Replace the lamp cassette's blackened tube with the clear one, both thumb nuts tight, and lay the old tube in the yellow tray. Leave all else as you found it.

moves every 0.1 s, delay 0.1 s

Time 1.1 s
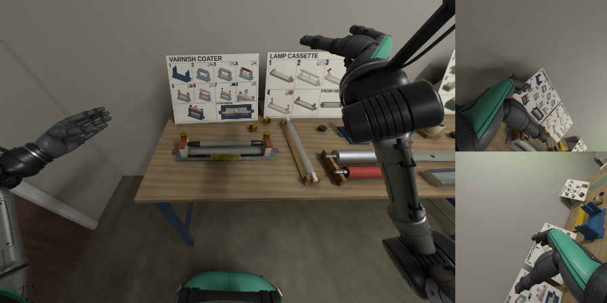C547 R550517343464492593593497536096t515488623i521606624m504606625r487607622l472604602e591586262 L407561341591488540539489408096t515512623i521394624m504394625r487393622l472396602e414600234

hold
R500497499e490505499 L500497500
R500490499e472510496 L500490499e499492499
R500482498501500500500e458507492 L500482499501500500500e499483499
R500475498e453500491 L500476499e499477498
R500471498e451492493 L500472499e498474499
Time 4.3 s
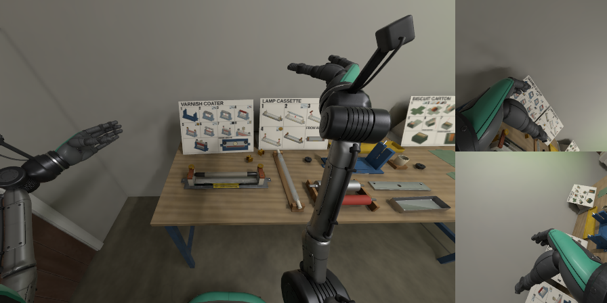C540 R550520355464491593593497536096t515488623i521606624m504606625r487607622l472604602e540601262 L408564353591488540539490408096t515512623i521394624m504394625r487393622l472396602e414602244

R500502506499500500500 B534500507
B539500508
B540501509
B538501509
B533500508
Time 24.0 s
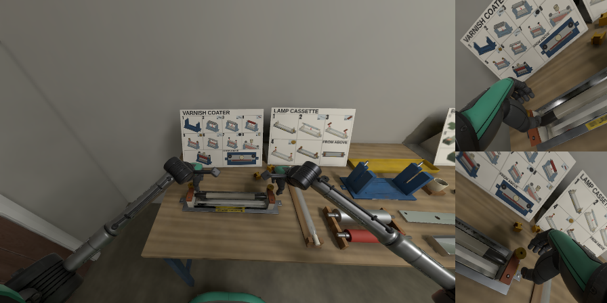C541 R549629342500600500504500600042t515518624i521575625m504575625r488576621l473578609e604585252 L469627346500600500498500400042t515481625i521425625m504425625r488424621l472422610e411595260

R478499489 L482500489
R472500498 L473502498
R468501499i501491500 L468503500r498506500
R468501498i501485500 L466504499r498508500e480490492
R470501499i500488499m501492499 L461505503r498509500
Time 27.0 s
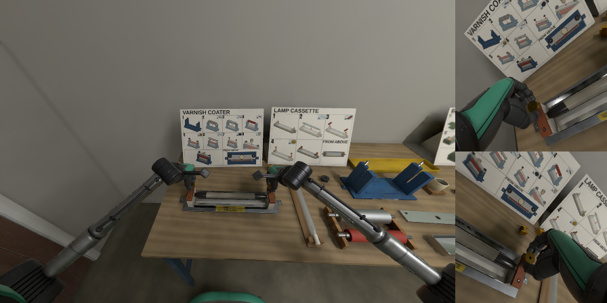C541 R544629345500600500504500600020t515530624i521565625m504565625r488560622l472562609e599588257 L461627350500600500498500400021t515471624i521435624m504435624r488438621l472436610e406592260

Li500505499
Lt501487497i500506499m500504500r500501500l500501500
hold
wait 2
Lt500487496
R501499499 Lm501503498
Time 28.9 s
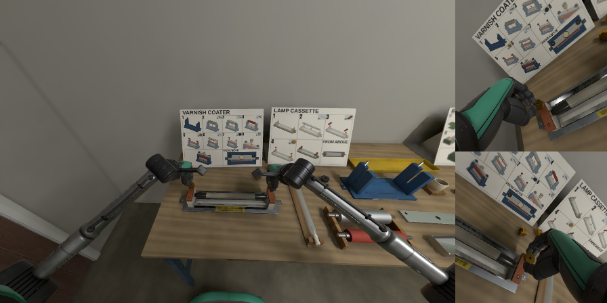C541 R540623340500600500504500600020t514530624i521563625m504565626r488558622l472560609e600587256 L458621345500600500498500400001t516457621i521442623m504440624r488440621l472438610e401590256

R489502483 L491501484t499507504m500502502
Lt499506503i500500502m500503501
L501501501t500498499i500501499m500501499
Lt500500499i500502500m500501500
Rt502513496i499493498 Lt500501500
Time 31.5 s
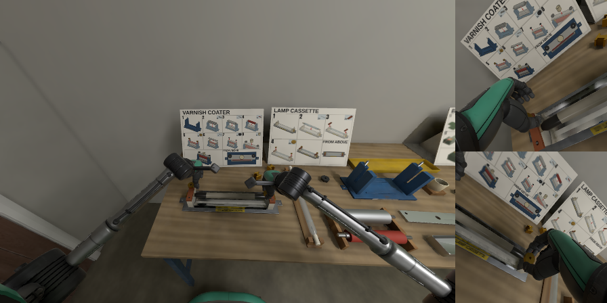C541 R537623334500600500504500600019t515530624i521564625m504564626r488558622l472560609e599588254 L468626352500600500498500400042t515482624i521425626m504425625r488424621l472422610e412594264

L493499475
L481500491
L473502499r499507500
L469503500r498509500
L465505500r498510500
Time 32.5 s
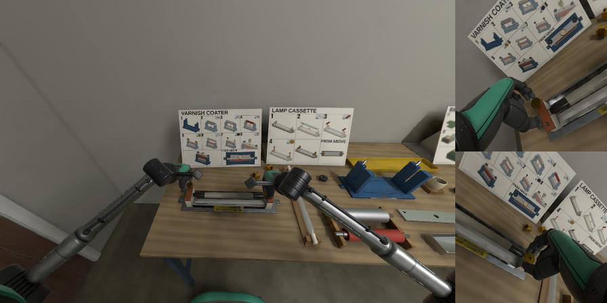C540 R536623335499600500504500600020t515529624i521564625m504564626r488558622l472560609e598588255 L455626351500600501495501400042t515482624i521425626m504424625r487429621l472422610e401591259

L535499503r501494501
L539497491t501499500m502499500r501493501
L531497474t508494500
L512499467
L491500477t500499500
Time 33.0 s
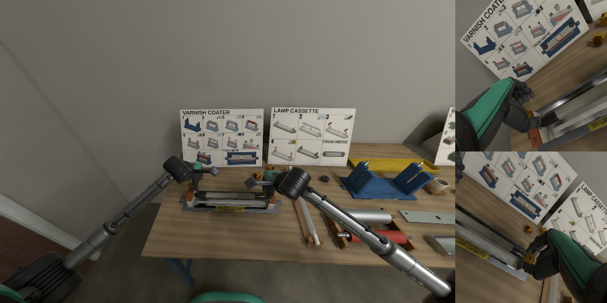C541 R536623335500600500504500600020t515529624i521564625m504564626r488558622l472560609e598588255 L469627350500600500497500400043t515483624i521425626m504425625r488424621l472422610e410594263

L478500492
L472502499r499505500
L470504500r498508500
L465505500m499500501r498510499
L462505506r498511499
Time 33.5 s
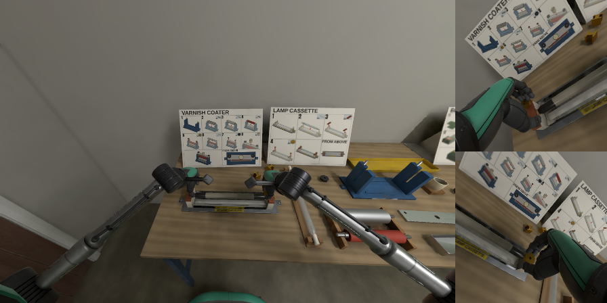C541 R536624335499600500504500600020t515529624i521564625m504564626r488558622l472560609e598588254 L463626343502600501494502400043t515482624i521425626m509423625r489417622l472422610e402592255

L463506523m494503500r498513498
L469507533m490503500r499514498
L483508523m490502501r500508499e509500515
L516503501m497501500r501498501e511505508
L518498493m501500500r501494501
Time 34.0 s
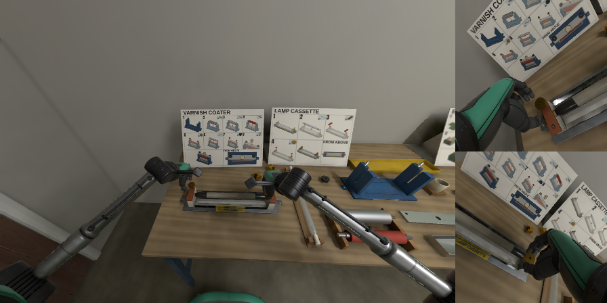C541 R537623334500600500504500600020t515529624i521564625m504564626r488558622l472560609e600588254 L457628351501600500496500400042t515482624i521425626m503425625r486430620l472422610e405591259

L511497495m501499500
Lm501499500
hold
hold
Lt500499500i500502500m500502500r500501500l500499500
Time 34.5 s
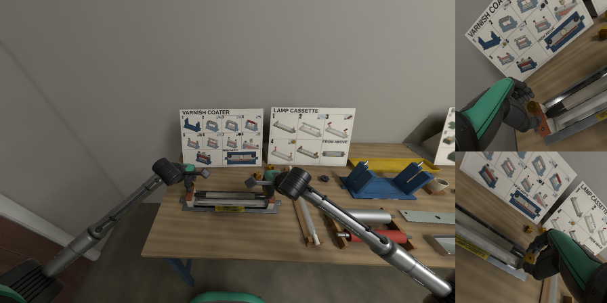C541 R536623335500600500504500600020t515529624i521564625m504564626r488558622l472560609e599588255 L461627349500600500498500400042t515482624i521425626m504425625r487425621l472422610e405592260

Lt500493500i500507500m500507500r500507500l500505500
Lt500488500i500513500m500512500r500512500l500510500
Lt500488500i500513500m500512500r500512500
Lt500489500i500511500m500512500r500512500l500510499
Lt500500499i500502499m500501499r500506500l500509499
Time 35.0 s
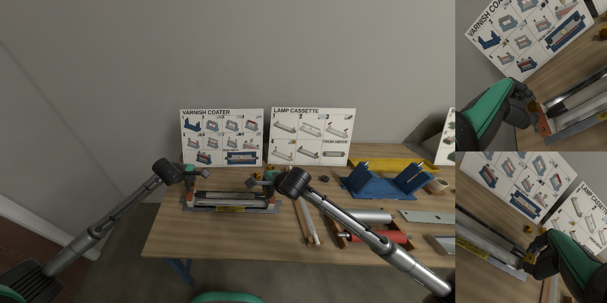C541 R536623334500600500504500600020t515529624i521564625m504564626r488558622l472560609e599588255 L461627349500600500498500400022t515472625i521435626m504434626r487435622l472430610e406592260

Lt501495498i499503498m500501498
Lt501489496i499505497m501502497
Lt501487496i499507498m501504498
Lt501487497i500508498m500505499
Lt501488497i500509498r500501500l500501500
hold
Lm500506498
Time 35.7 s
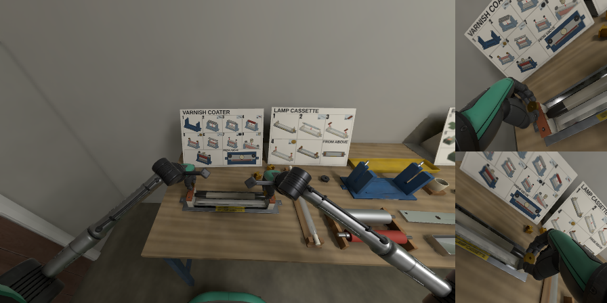C541 R537623334500600500504500600020t515529624i521564625m504564626r488558622l472560609e599588254 L461627349500600500498500400019t515470624i522437626m504435626r487442622l472439609e406592260

hold
R498500497 L499498500
R496500494 L499496500
R493501489 L500491500
R490501485 L499486499
R486502480 L496483492
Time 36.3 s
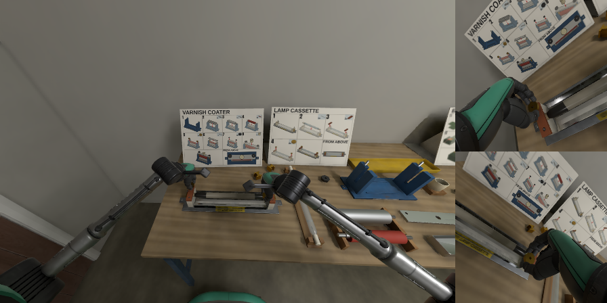C541 R535624331500600500504500600020t515529624i521564625m504564626r488558622l472560609e599589253 L461626349500600500498500400018t516469624i522437626m503435626r487442622l472440609e406592260

R484503476 L490487481t500493498i499505499m501504499
R482504473 L485494470t500496499i499503499
R482504474 L482500467t499507504i500498502m500500502
R488503484 L488503478t499508503i500496501m500498501
L496501492t500501500i501500500m500500501
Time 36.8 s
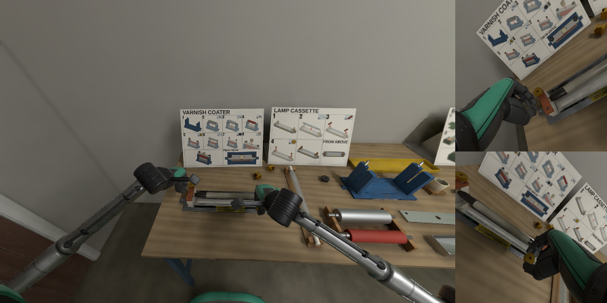C541 R526625320500600500504500600020t515529624i521564625m504564626r488558622l472560609e597592250 L455622338500600501498501400003t516461623i521444624m504441625r487442622l472440609e398589252

Lt500501500i500499500
Lt500495499i500502500m500502500
R499501498 L501500502500503500500t500498500i500500501m500500499r500499500l500499501
R496504494 L502499504500509500500t500505501i500494501m500494500r500493500l500493501
R494508491 L503499508500515500500t500517502i500484501m500486501r500489500l499488501
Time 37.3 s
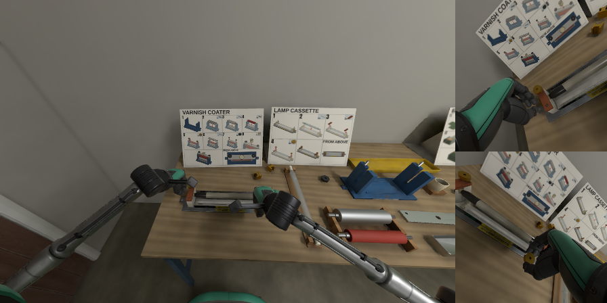C541 R526626319500600500504500600020t515529624i521564625m504564626r488558622l472560609e596593249 L455622338500600500495500400003t516460623i521444625m504441625r487441622l472439609e396588250

R493511490 L505498510500519500500t499521501i500482500m500484500r500485500l499485500
R493513490 L506498511500520500500m500489500r500488500l501489499
R494515491 L506498511500520500500t500508500
R495517493 L506499511500520499500
R497518496 L506498511500520499500l500499500
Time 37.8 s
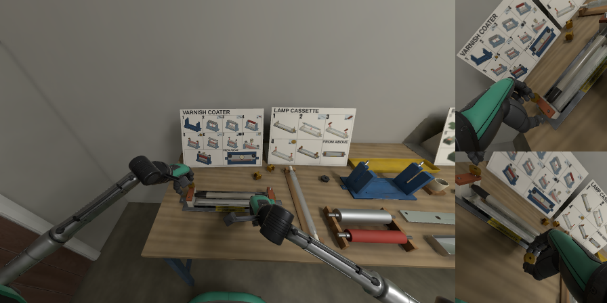C541 R522633314500600500504500600020t515529624i521564625m504564626r488558622l472560609e595595245 L458621343500600500459500409042t515482624i521425625m504425625r487424622l473423609e394584257

R498519497 L506498511500520499500
R499519498 L505498511501520500500
R500518500 L505502510501519500500
R501517500 L505509509500516500500
R500514500 L504515506500511500500
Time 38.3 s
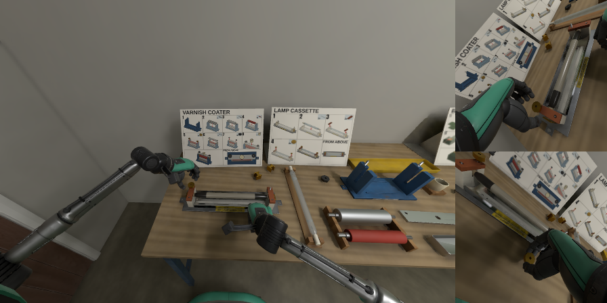C541 R522642313500600500504500600020t515529624i521564625m504564626r488558622l472560609e594596243 L461621348500600500433500426042t515482625i521425625m504425625r487424622l472422609e395582262

R500511500 L502517503
R500507500 L500513500
L499506499500500499500
hold
L500500501500500500500
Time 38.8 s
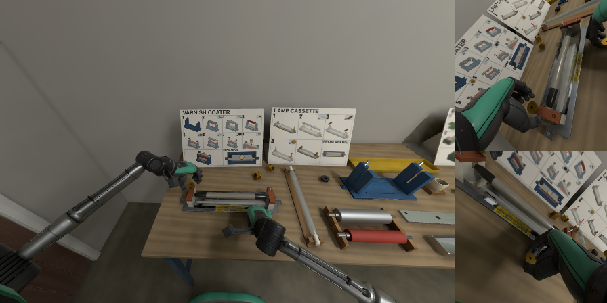C541 R522646313500600500504500600020t515529624i521563625m504564626r488558622l472560609e594596242 L461627349500600500428500431042t515482625i521425625m504425625r487424622l472422609e397583264

hold
hold
hold
L500499499
L501499499
L501499499
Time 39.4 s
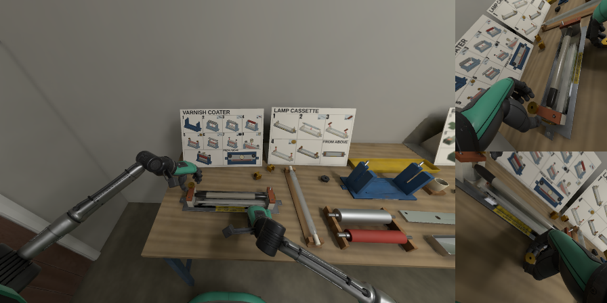C541 R522646313500600500504500600020t515529624i521563625m504564625r488558622l472560609e594596242 L461627349500600500428500431042t515482625i521425625m504425625r487424622l472422609e397583264

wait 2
Lt500498500i500501500m500501500r500502500l500502500
Lt500492500i500507500m500507500r500507500l500508500
Lt500487500i500511500m500512500r500512500l500512500
Lt500488500i500512500m500512500r500512500l500512500
Lt500488500i500512500m500512500r500512500l500511500
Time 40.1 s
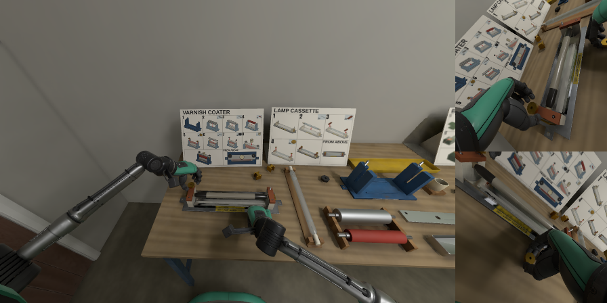C541 R522646313500600500504500600020t515529624i521563625m504564625r488558622l472560609e594596242 L462627349500600500428500431026t515474625i521433625m504433625r487433622l472431609e397583264

L500499500t500498499i500499500m500498500r500503500l500502500
Lt500493497i500499499m500499499
Lt501487495i500501498m500500498
Li500504498
Lt501486496i500506498m500505498r500502500l500502500
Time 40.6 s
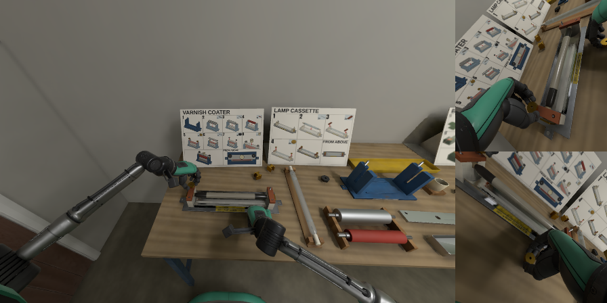C541 R522646313500600500504500600020t515529624i521563625m504564626r488558622l472560609e594596242 L461627349500600500428500431020t516471624i521437625m504434625r487438622l472435609e397583263

Ll500503500
Li499505499
hold
Lm500504499
L501499501500493500500
L501498501500485500500
L501498501500480500500
